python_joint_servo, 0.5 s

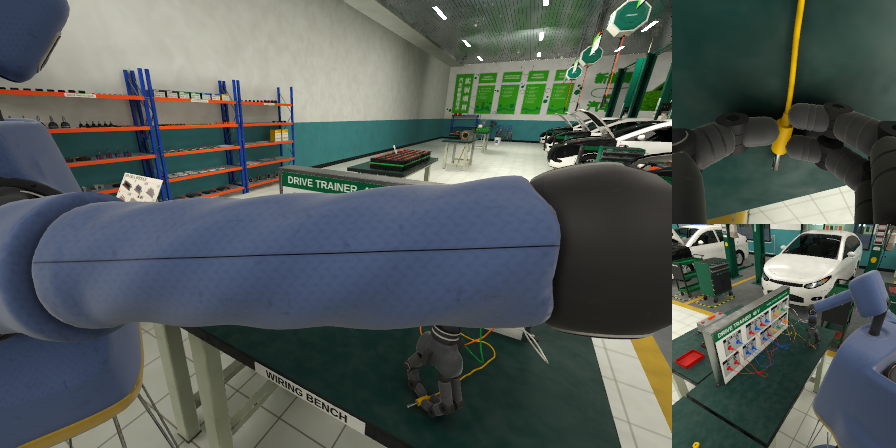R joints 104 46 -127 101 -67 12 -125, 701 -369 2, -17 1 -98, -6 -100 0, 5, tips 0 -15 157, 15 12 156, -15 12 159. Torso joints 717. Base. Camera 221 -688 642, 53 78 -34, 83 -56 1
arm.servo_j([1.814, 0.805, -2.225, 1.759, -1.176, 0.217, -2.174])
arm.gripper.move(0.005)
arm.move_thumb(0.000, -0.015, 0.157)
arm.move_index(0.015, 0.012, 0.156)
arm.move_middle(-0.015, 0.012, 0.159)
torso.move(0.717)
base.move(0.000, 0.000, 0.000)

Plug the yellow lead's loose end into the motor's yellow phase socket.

arm.servo_j([1.856, 0.822, -2.196, 1.769, -1.218, 0.248, -2.117])
arm.gripper.move(0.000)
arm.move_thumb(0.000, -0.002, 0.151)
arm.move_index(0.015, 0.002, 0.154)
arm.move_middle(-0.015, -0.001, 0.153)
